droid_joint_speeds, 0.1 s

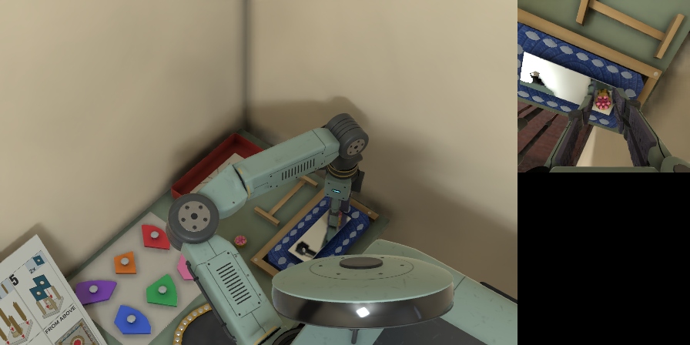R joints 11 110 84 102 69 92 -133, 427 -440 55, 0 0 -100, 30 -95 0, 35. Torso joints 533. Base. Camera -103 618 1559, 37 -53 -76, -81 -58 1

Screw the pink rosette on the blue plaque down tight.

[-0.01, 0.12, 0.10, -0.01, -0.10, -0.12, -0.96, 0.86, -0.001, 0.000, 0.000, 0.00]
